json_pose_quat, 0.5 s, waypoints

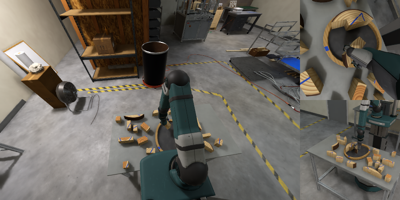R 486 10 121, 54 26 -80, -72 -34 -60, 0, tips 66 82 80, 23 52 76, 5 52 80. Base. Camera 17 164 976, 65 -8 -76, -12 -99 0
{"arm": {"position": [0.486, 0.010, 0.121], "rotation": [0.269, -0.802, 0.506, -0.170], "gripper": 0.000, "thumb": [0.066, 0.082, 0.080], "index": [0.023, 0.052, 0.076], "middle": [0.005, 0.052, 0.080]}, "base": [0.000, 0.000, 0.000]}

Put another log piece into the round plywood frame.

{"arm": {"position": [0.501, -0.090, 0.119], "rotation": [0.223, -0.666, 0.675, -0.226], "thumb": [0.056, 0.087, 0.078], "index": [0.022, 0.052, 0.076]}}
